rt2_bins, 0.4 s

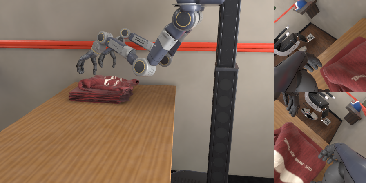R 608 -160 974, 0 8 -100, 96 29 3, 61, tips 15 9 124, 21 84 126, 4 85 125, -13 85 122, -28 87 109. L 647 49 975, 6 -6 -100, -100 5 -6, 60, tips 14 -9 124, 21 -84 125, 4 -85 125, -12 -85 122, -28 -87 110. Base. Camera -41 1492 1309, 25 -93 -28, -97 -26 0

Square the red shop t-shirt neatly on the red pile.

0 168 127 123 128 125 129 94 128 128 128 128 128 128 128 128 128 128 128 128 128 128 128 144 121 129 127 130 126 96 128 128 128 128 128 128 128 128 128 128 128 128 128 128 128 128 128 128
